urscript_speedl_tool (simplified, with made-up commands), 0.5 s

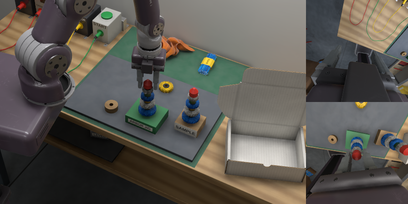R 12 1056 1123, 0 100 -1, 99 0 -12, 36. L -537 912 1419, 0 100 0, 96 0 -29, 94. Base. Camera 1229, 2 71 70, 100 -3 0

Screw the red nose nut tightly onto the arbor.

right: speedl(in_tool([-0.001, -0.001, -0.001, -0.01, 0.01, -2.04]), a=5)
right: rq_move(158)
left: speedl(in_tool([0.000, 0.000, 0.000, 0.00, 0.00, 0.00]), a=5)
left: rq_move(0)
set_base([0.000, 0.000, 0.000])
